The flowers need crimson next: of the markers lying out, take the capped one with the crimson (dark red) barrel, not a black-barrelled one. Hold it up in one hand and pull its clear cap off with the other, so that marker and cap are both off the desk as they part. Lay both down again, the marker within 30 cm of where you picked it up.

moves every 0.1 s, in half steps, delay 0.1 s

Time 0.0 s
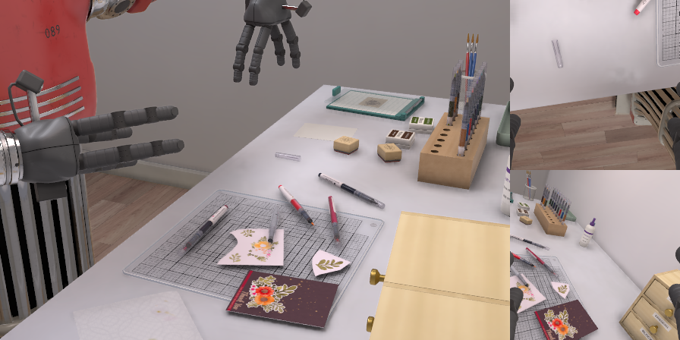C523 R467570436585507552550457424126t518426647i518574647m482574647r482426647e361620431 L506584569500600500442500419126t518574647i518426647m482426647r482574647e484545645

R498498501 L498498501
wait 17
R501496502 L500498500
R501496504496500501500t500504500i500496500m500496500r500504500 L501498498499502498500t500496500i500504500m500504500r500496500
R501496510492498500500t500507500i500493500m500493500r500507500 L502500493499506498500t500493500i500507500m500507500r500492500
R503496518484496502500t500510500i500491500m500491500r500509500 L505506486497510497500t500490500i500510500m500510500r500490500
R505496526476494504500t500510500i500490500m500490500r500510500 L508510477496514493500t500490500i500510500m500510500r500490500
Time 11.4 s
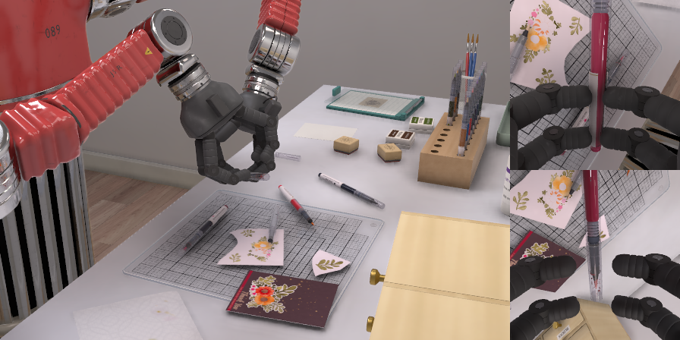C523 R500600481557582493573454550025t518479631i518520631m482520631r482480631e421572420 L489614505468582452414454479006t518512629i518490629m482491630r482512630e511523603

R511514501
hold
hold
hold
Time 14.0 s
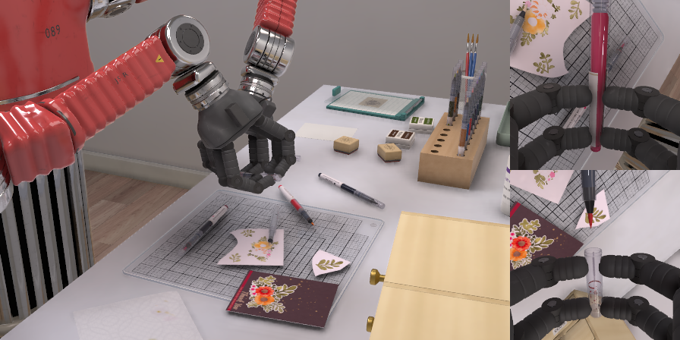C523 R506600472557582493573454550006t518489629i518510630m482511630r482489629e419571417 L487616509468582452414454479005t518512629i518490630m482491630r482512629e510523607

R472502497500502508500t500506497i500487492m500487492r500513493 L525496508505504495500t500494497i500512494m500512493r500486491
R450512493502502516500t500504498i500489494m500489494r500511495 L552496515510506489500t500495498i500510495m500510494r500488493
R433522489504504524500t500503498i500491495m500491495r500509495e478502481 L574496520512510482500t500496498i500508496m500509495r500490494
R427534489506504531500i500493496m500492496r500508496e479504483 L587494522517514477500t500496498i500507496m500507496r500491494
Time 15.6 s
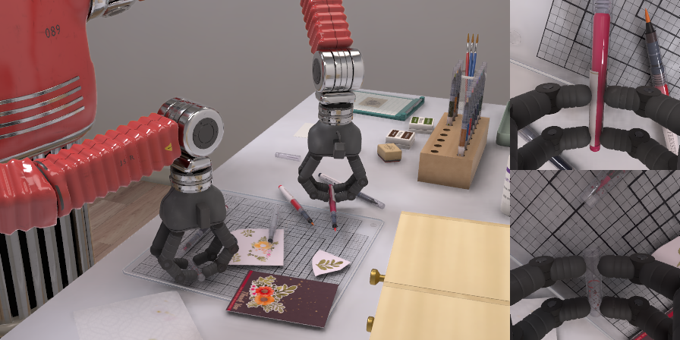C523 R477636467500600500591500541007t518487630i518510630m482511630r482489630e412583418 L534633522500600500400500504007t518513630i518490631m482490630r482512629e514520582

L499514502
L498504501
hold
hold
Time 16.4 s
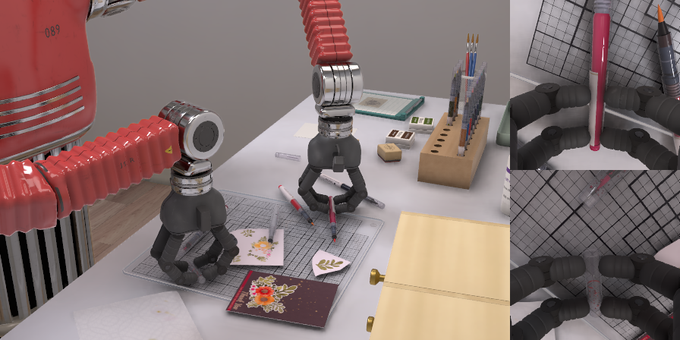C523 R477637467500600500591500541008t518486630i518510630m482511630r482488631e412583418 L534637522500600500400500505008t518513630i518489631m482489631r482512630e515523580

R498490501t500499500i500501500m500501500 L498490501t500501500i500499500m500499500r500501500
R498478501t500499500i500501500m500501500r500499499 L498478501t500502500i500499500r500501500
R496454501499500498500t500497500i500503500m500503500r500497500 L495456503499500498500t500503500i500497500m500497500r500503500
R490436503500500494500t500494500i500508500m500507500r500493500 L491436505498500494500t500506500i500492500m500492500r500507500
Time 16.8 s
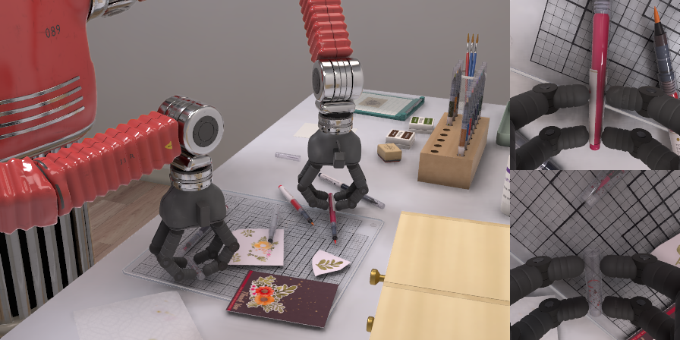C523 R477634467500600500591500541011t518485630i518512630m482513630r482487630e412583418 L534634522500600500400500504012t518515630i518488631m482488631r482514630e515522581

R480424503498500484500t500491501i500511500m500510500r500490500 L482424509494500485500t500509501i500489500m500489500r500510501
R472424503498500476500t500490501i500513501m500512501r500489500e474474464 L473424514488500478500t500510501i500488500m500488500r500512501e472446557
R466436503498500469500t500490500i500512500m500512500r500489500 L469436517486500473500t500511501i500488500m500488500r500512501e472454557
R468452503497500468500i500508500m500508500r500492500 L471452516486500471500t500506500r500508500e473464547
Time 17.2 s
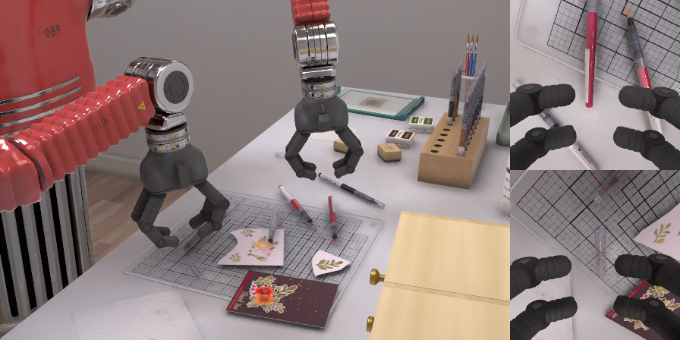C523 R473619468514599499590488541034t518474631i518524630m482524631r482476631e409578413 L530619524513599494401513503034t518526631i518476631m482476631r482525631e510511590

R472466503497500468500 L475466513486500471500r500504500
R472472503497500468500 L475472513486500471500
R472476503496500470500 L475476513484500473500
R474482503497500472500 L478480512487500475500
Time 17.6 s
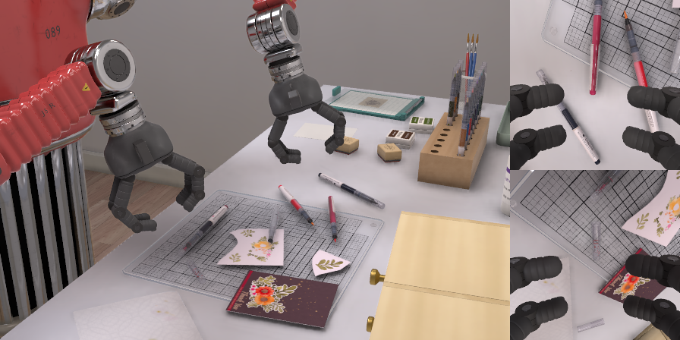C523 R467612468537593497585467542045t518469631i518530630m482530630r482470631e400577406 L525612527534593484406534501045t518530631i518470631m482470631r482530631e506506599

R484488502499500480500 L485486506491500482500
R490492503499500488500 L490492503495500489500
R496494501500500494500 L496496501497500495500
R498496501
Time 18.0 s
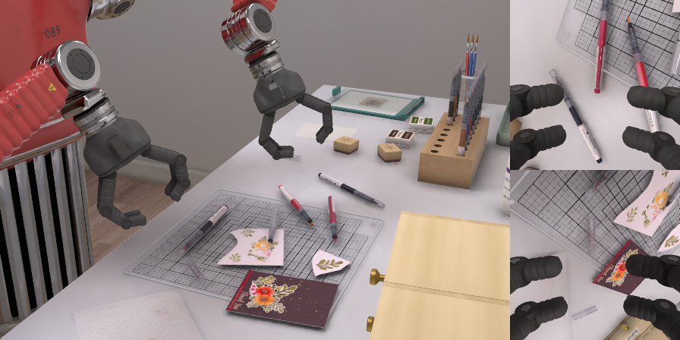C523 R464610469549587496580457542045t518469631i518530630m482530630r482470631e394579403 L523610528544587478411545498045t518530631i518470631m482470631r482530631e505509606

R498498501500500500500
hold
hold
L499496502
hold
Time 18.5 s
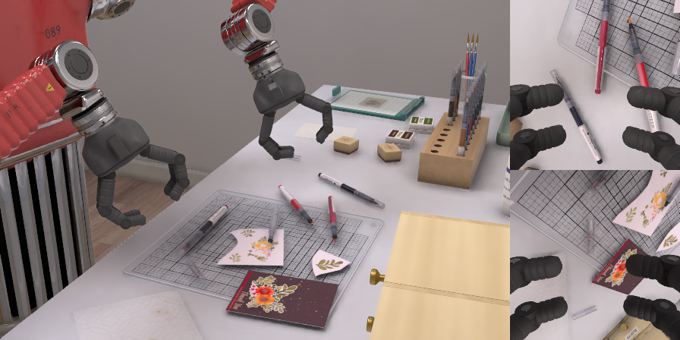C523 R464610469550587496580456542045t518469631i518530630m482530630r482470631e394579403 L523610528545587477411545498045t518530631i518470631m482470631r482530631e505509606

hold
hold
hold
hold
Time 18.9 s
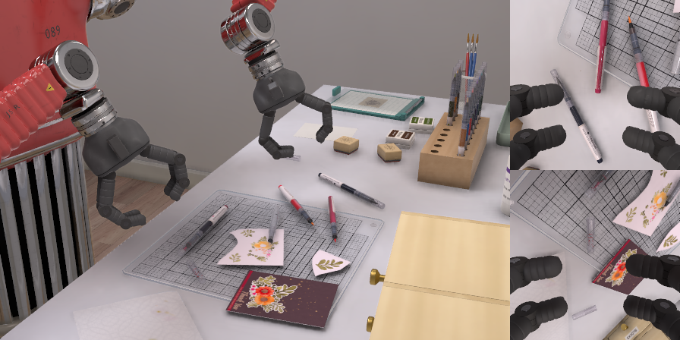C523 R464610468550587496580456542045t518469631i518530630m482530630r482470631e394579403 L523610528545587477411545498045t518530631i518470631m482470631r482530631e505509607

hold
hold
hold
hold
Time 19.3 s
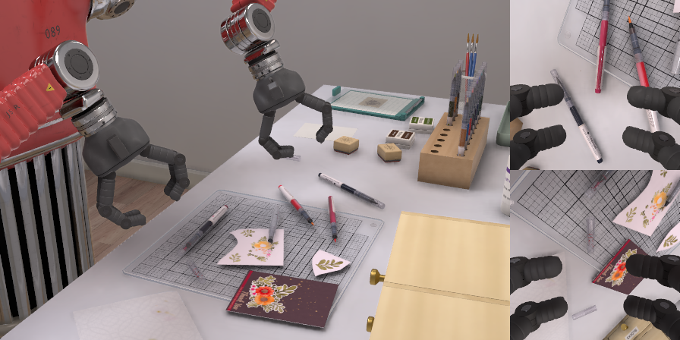C523 R464610468550587496580456542045t518469631i518530630m482530630r482470631e394579403 L523610528545587477411545498045t518530631i518470631m482470631r482530631e505509607

done
